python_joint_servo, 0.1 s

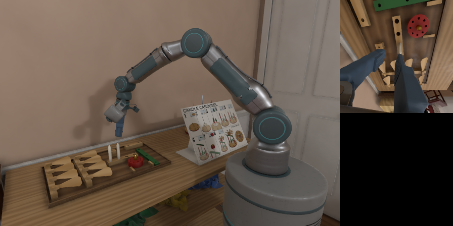R joints -38 39 83 7 49 -37, 544 427 158, 7 18 -98, -94 34 -1, 28. Torso joints 154. Base. Camera -388 686 507, 83 -49 -25, -51 -86 0
arm.servo_j([-0.657, 0.680, 1.452, 0.128, 0.847, -0.646])
arm.gripper.move(0.028)
torso.move(0.154)
base.move(0.000, 0.000, 0.000)

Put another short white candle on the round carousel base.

arm.servo_j([-0.717, 0.722, 1.394, 0.159, 0.850, -0.681])
